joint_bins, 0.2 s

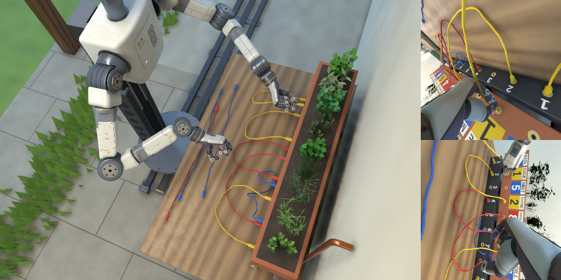R joints 5 46 -31 126 -4 -64 -4, 502 -274 141, 49 -56 -67, 75 66 0, 16, tips 17 25 106, 17 69 108, 7 44 74, -10 40 66, -21 39 59. L joints 46 25 -61 77 30 -26 -89, 725 70 136, 99 2 -16, 7 84 54, 0, tips 13 -44 123, 22 -48 124, 7 -61 126, -10 -43 56, -22 -42 51. Torso joints 780. Base. Camera 746 -736 1422, -23 37 -90, 94 32 -10

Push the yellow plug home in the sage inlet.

126 129 129 130 127 128 129 44 128 128 128 128 128 128 128 128 128 128 128 128 128 128 128 133 126 124 119 135 133 124 1 127 132 130 129 127 128 128 126 129 128 128 128 128 128 128 128 128 128 128
